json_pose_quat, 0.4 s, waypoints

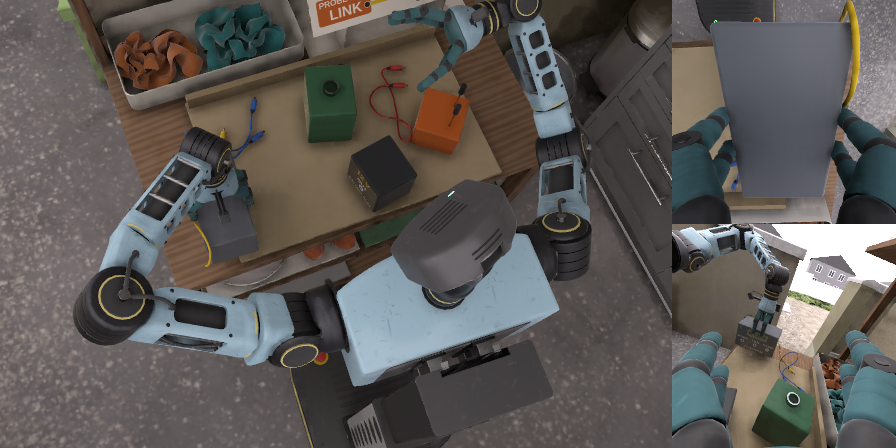R 494 -119 1229, -13 99 -11, 93 16 34, 112, tips 19 -66 131, 19 66 131, -19 66 131, -19 -66 131. L 388 286 1038, 0 -1 -100, 0 100 -1, 93, tips 19 54 131, 19 -55 132, -19 -55 132, -19 54 132. Base. Camera -107 299 2285, 29 -16 -94, -31 -95 7
{"right": {"position": [0.494, -0.119, 1.229], "rotation": [0.419, -0.386, -0.636, -0.521], "gripper": 0.112, "thumb": [0.019, -0.066, 0.131], "index": [0.019, 0.066, 0.131], "middle": [-0.019, 0.066, 0.131], "ring": [-0.019, -0.066, 0.131]}, "left": {"position": [0.388, 0.286, 1.038], "rotation": [0.000, 0.001, 1.000, -0.003], "gripper": 0.093, "thumb": [0.019, 0.054, 0.131], "index": [0.019, -0.055, 0.132], "middle": [-0.019, -0.055, 0.132], "ring": [-0.019, 0.054, 0.132]}, "base": [0.000, 0.000, 0.000]}

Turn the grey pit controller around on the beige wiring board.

{"right": {"position": [0.494, -0.120, 1.229], "rotation": [0.418, -0.386, -0.636, -0.522]}, "left": {"position": [0.386, 0.319, 1.042], "rotation": [0.001, 0.007, 1.000, 0.002], "gripper": 0.078, "thumb": [0.019, 0.014, 0.127], "index": [0.019, 0.005, 0.120], "middle": [-0.019, 0.004, 0.120], "ring": [-0.019, -0.004, 0.120]}, "base": [0.000, 0.001, 0.001]}
